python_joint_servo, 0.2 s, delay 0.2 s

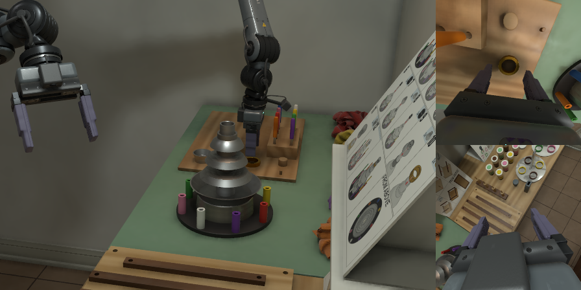R joints -18 58 -22 143 22 -88 61, 371 -335 1197, 56 -32 -77, -50 -87 0, 94. L joints 64 57 -124 87 -34 -11 -42, 341 418 906, 0 0 -100, 35 -94 0, 68. Torso joints 771. Camera 1033 -952 1561, -47 79 -39, 86 52 2
right.servo_j([-0.320, 1.010, -0.383, 2.504, 0.388, -1.533, 1.057])
right.gripper.move(0.094)
left.servo_j([1.119, 1.001, -2.160, 1.513, -0.588, -0.185, -0.727])
left.gripper.move(0.068)
torso.move(0.771)

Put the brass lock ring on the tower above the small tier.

left.servo_j([1.089, 0.972, -2.157, 1.467, -0.565, -0.173, -0.730])
